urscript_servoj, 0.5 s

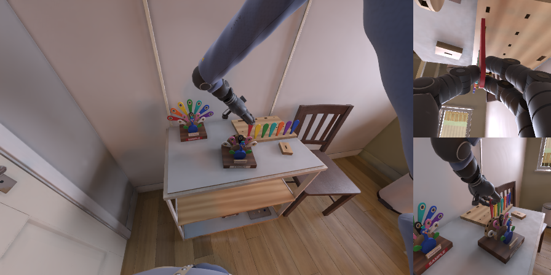R joints 133 -5 -141 104 -76 18 152, 774 -127 922, 25 -65 -72, 92 40 -4, 1, tips 0 -13 176, 15 11 177, -15 10 178. Torso joints 511. Base. Camera 140 11 1335, 74 12 -66, 15 -99 0
servoj([2.3158, -0.0910, -2.4549, 1.8181, -1.3222, 0.3208, 2.6499])
rq_move(254)
set_thumb([0.000, -0.013, 0.176])
set_index([0.015, 0.011, 0.177])
set_middle([-0.015, 0.010, 0.178])
set_torso([0.511])
set_base([0.000, 0.000, 0.0000])

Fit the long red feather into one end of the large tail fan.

servoj([2.4560, -0.1411, -2.4327, 1.7813, -1.2745, 0.5382, 1.8424])
rq_move(255)
set_thumb([0.000, 0.002, 0.169])
set_index([0.015, 0.001, 0.173])
set_middle([-0.015, -0.002, 0.173])
set_torso([0.512])
set_base([0.000, 0.000, 0.0003])
